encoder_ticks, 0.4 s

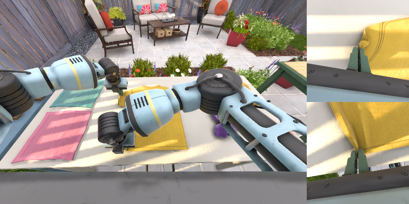R joints 112 -10 -106 96 -98 74 106, 323 127 809, 1 2 -100, 3 -100 -2, 5. L joints 113 29 -102 74 -98 69 48, 636 201 828, 18 1 -98, 2 -100 -1, 3. Torso joints 405. Base. Head 0 52. Camera 190 0 1303, 62 0 -78, 0 -100 0
3321,1936,837,3146,938,2894,3258,5,3331,2381,890,2891,935,2833,2600,3,405,0,0,2048,2047,2634

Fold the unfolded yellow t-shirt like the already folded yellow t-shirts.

3329,1983,848,3206,918,2871,3274,7,3365,2341,895,2905,925,2877,2656,0,405,0,0,2048,2049,2634
